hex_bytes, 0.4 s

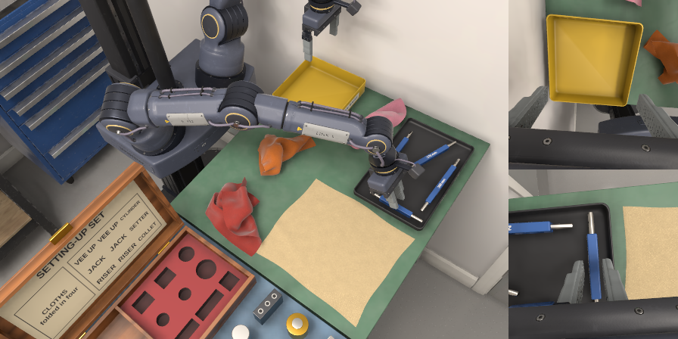R 255 1047 580, 29 93 -23, -62 0 -78, 22. L 93 863 973, 0 100 0, -62 0 -78, 110. Camera 1091, -9 83 55, 99 10 0

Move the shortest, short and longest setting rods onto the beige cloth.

7CE806878800800800CCD800801800800800800000
